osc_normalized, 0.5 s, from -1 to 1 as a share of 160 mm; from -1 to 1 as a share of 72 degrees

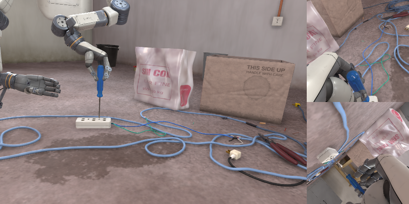R 391 -26 122, 74 67 3, -64 72 -28, 50, tips 15 14 124, 21 79 125, 4 79 125, -12 80 122, -27 82 109. L 440 163 194, 32 16 -94, 25 -96 -7, 11, tips 15 -33 124, 21 -59 126, 2 -60 124, -13 -52 122, -28 -55 109. Camera 1246 157 329, -93 25 -26, 24 97 7

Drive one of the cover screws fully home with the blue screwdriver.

[0.000, 0.000, 0.000, 0.000, 0.000, 0.000, -0.04, 0.000, 0.000, 0.000, 0.000, 0.000, 0.000, 0.000, 0.000, 0.000, 0.000, 0.000, 0.000, 0.000, 0.000, 0.000, 0.009, -0.026, -0.033, -0.005, 0.001, -0.451, 0.99, -0.012, 0.000, -0.004, 0.000, 0.000, 0.000, -0.002, 0.006, -0.001, 0.000, 0.000, 0.000, 0.000, 0.000, 0.000]
